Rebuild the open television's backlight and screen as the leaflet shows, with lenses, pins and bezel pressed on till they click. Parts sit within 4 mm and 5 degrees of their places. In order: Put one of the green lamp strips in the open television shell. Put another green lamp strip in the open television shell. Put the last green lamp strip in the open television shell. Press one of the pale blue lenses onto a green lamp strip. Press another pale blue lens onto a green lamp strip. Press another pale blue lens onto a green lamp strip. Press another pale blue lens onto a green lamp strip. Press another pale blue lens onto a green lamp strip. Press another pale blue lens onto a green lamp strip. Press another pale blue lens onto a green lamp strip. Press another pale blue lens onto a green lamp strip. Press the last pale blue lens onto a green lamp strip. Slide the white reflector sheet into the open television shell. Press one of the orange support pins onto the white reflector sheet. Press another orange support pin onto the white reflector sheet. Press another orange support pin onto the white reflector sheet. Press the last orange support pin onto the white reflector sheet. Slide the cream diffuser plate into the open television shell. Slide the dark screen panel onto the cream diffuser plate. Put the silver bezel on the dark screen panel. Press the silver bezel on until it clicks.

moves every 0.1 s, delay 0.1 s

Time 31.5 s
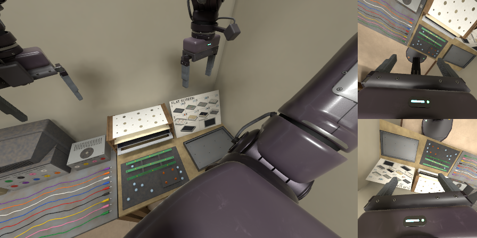C547 R516554348500600500427500432110e572490295 L417553310500600500573500568110e435491233 E457547

R489537504509485505460
R485547507511481507460
R484550509511480507500
R482550511511480507460
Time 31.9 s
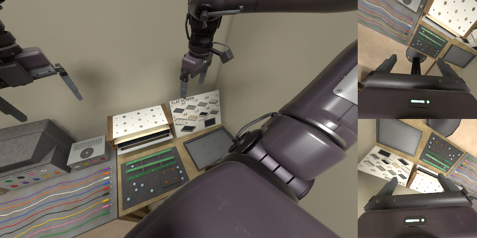C547 R511571351492599512444505418096e583502305 L417553310500600500573500568110e435491233 E457547

R481550511511480507460
R481550510512480507460e510528519
R481550509512480507464e507527518
R482549508512481507500
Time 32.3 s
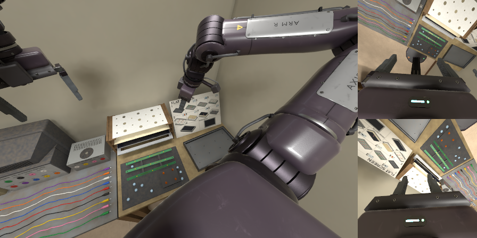C547 R503594356476594523470515406038e588514312 L417553310500600500573500568110e435491233 E457547

R483550507512482507500
R483550504513484507500
R483551501514486506500e500531518
R483550495514488505500
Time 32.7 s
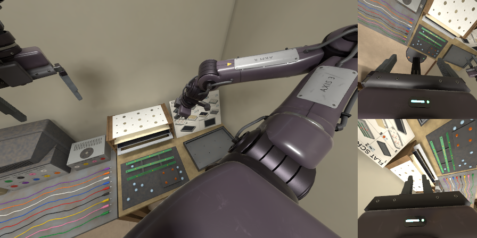C547 R494616359459586531492530405024e589528320 L417553310500600500573500568110e435491233 E457547

R484549489515490505500
R485547482515493504500
R488546477515496501500
R489543472514497499500
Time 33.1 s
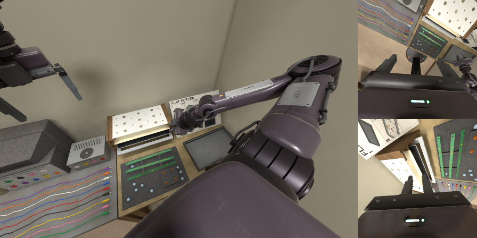C547 R487637354449575542502550413024e590550325 L417553310500600500573500568110e435491232 E457547

R489541468511498496500
R487538464508500493500
R484536460504500491500
R481532457500500487500
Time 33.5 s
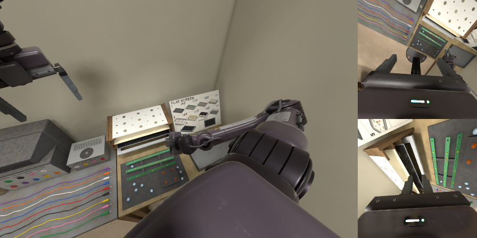C547 R480654340454572551507561421024e588585316 L417553310500600500573500568110e434491233 E457547

R477527455496499484500
R473521455491498483500
R472517458487497482500
R475512463486497482500
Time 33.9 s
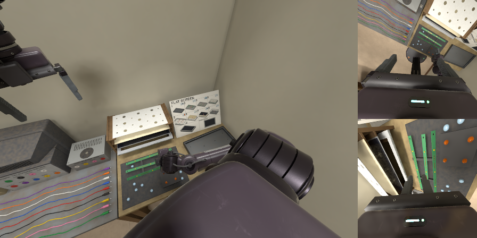C547 R470666322472586543523550416024e572611304 L417553310500600500573500568110e435491233 E457547

R479508467485498483500
R485504477488498488500
R493501489
R499500497499500499500
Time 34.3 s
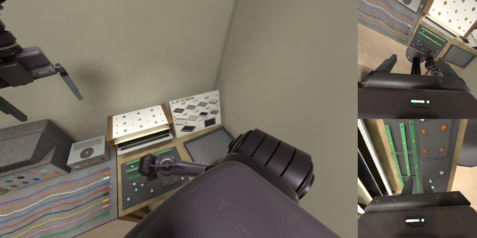C547 R462669311490596525534527410024e558623286 L418553310500600500573500568110e436491234 E457547

hold
hold
R500499499
hold
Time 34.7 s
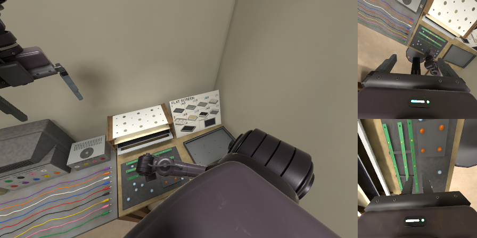C547 R462669310490596525534527410024e557623286 L417553310500600500573500568110e435491233 E457547

R500498498
R500498498
hold
hold
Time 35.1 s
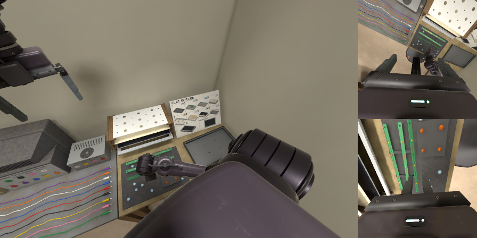C547 R462669310490596525534527410024e557623286 L417553310500600500573500568110e435491233 E457547

hold
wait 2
R495507510497501499500
R490516521493501497500
R488522527490501496500
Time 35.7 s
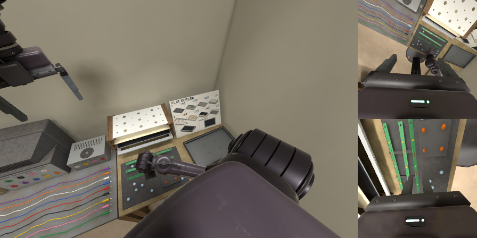C547 R460672315492598520534521408024e551626281 L417553310500600500573500568110e435491234 E457547

R487523530489502496500
R487525530488502496500
R488526526489502496500
R492526517493501498500
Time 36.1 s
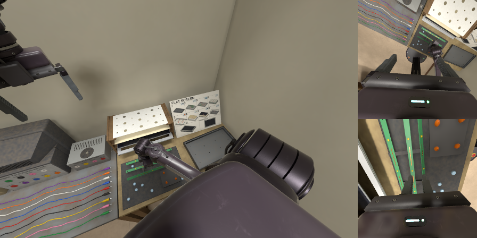C547 R455684328499600502532502405024e531627277 L417553310500600500573500568110e436491233 E457547

R496524509
R499514504
R501503501
hold
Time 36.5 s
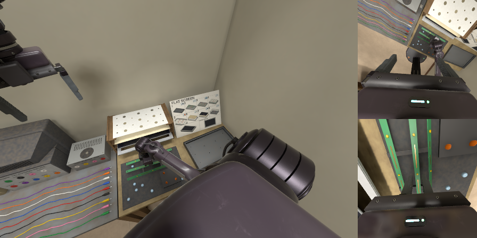C547 R453691331500600500532500405024e528626279 L418553310500600500573500568110e435491233 E457547

hold
R500507500
R500515500500501499500
R501517499
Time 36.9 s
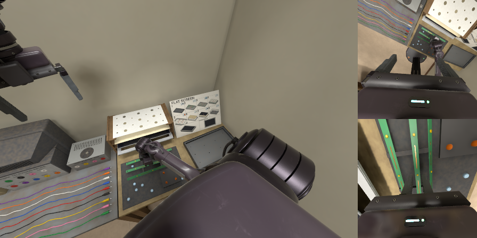C547 R453694331500600500531500405024e528626281 L418553310500600500573500568110e435491233 E457547

R501514499
R501508498
hold
hold
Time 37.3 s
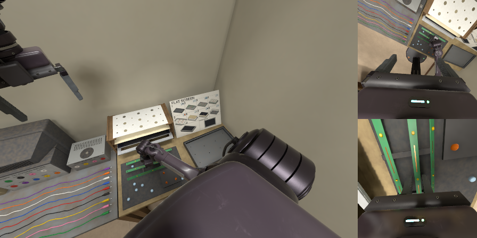C547 R453698331500600500531500405024e527626281 L418553310500600500573500568110e435491233 E457547

R501499499500500500486
hold
R500499499
hold
hold
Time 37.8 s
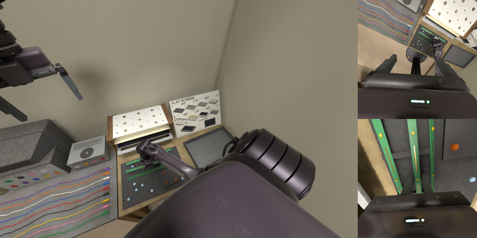C547 R454698331500600500531500405016e527626281 L418553310500600500573500568110e435491233 E457547

hold
hold
R501499499501500500495
R501499499501500500504
hold
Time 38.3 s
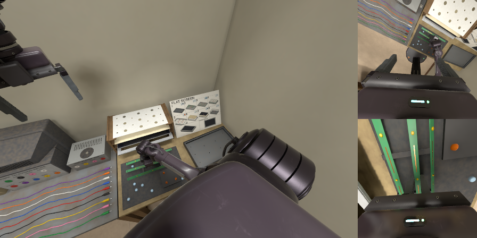C547 R454698331500600500531500405015e528626281 L418553310500600500573500568110e435491233 E457547

R500499499
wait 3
R502480499
R507464501
R525469507500499500500
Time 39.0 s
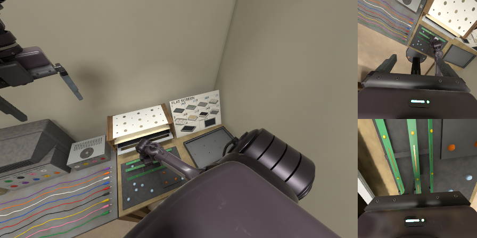C547 R455690331500600501531501405015e529626279 L418553310500600500573500568110e436491233 E457547

R542484512
R551494515499498500500
R553498515
R553499515500498500500
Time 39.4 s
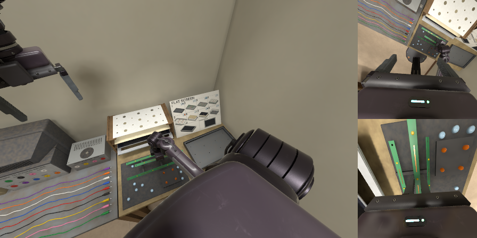C547 R475686338500600500533500406015e537627272 L418553310500600500573500568110e435491233 E457547

R552499516
R552500516501499499500
R552500515500498499500
R552499515500498500500
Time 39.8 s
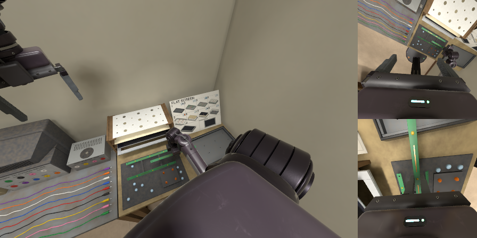C547 R498686345500600500536500407015e540627266 L417553310500600500573500568110e435491233 E457547

R551499515
R551499515501498500500
R552498516
R552499515500499499500
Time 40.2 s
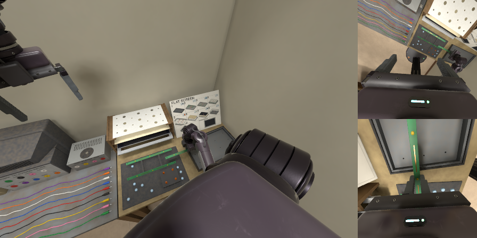C547 R521686352499600500538501408015e538627265 L417553310500600500573500568110e435491233 E457547

R552499515500498499500
R552499516
R552499515500499500500
R552498515500498500500
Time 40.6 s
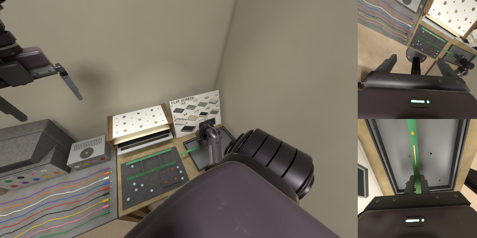C547 R544687360499600500540500408015e537627272 L417553310500600500573500568110e435491233 E457547

R550500514
R540508511500499499500
R528515508
R514511503
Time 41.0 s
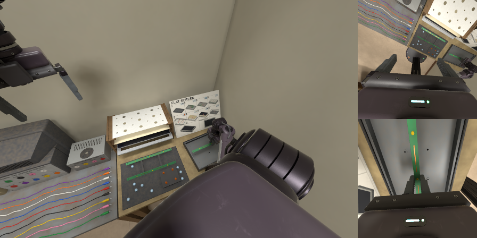C547 R562690365500600499542499409015e543627280 L417553310500600500573500568110e435491233 E457547

hold
hold
hold
R500499499
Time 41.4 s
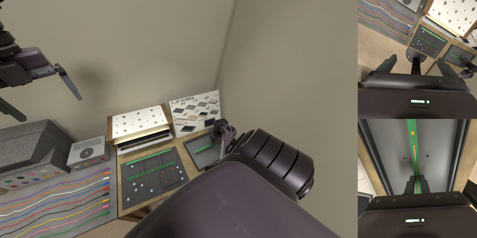C547 R563691365500600499542500409015e544627280 L417553310500600500573500568110e435491233 E457547

hold
hold
hold
hold
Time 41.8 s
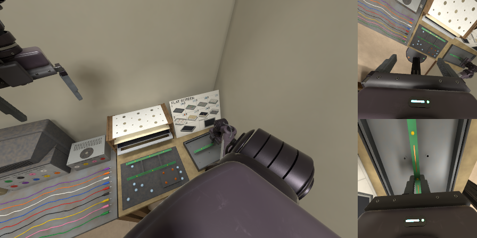C547 R563692365500600499542500409015e544626281 L417553310500600500573500568110e435491233 E457547

hold
hold
hold
hold
R501508498501499500500
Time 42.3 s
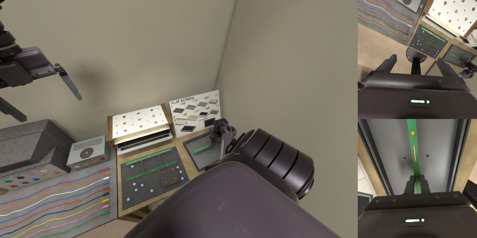C547 R563691365500600499542500409015e544626281 L417553310500600500573500568110e435491233 E457547

R501517498
R501517497
R501512498
R500508499
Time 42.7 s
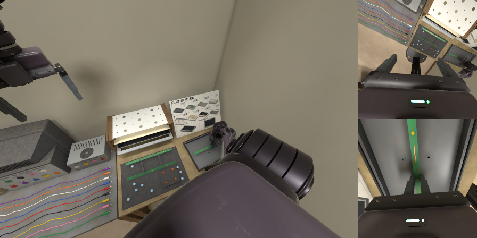C547 R563698365500600500543500410015e548626280 L417553310500600500573500568110e435491233 E457547

R499505499
hold
hold
R500499499
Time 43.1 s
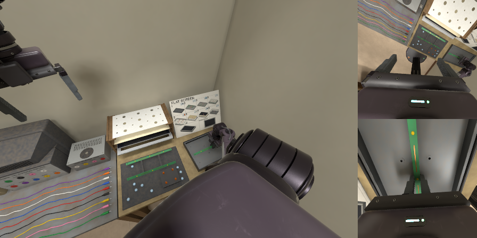C547 R563700365500600500543500410015e549626280 L417553310500600500573500568110e435491233 E457547

hold
R500499499500499500510
R500499499500499500509
hold
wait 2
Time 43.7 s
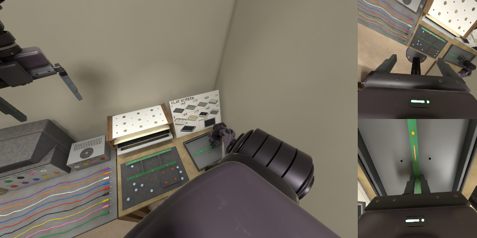C547 R563700365499600500543500410016e549626280 L417553310500600500573500568110e435491233 E457547

hold
R500495498
R498480498
R492466498
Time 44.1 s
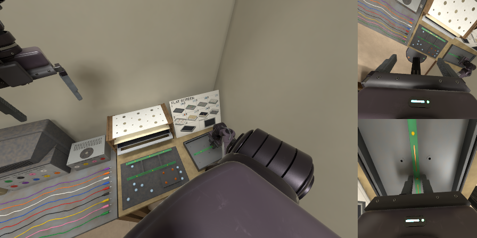C547 R563699365500600500543500410024e547626280 L417553310500600500573500568110e435491233 E457547

R475470494500501500500
R458483490
R448493489500501500500
R447498489
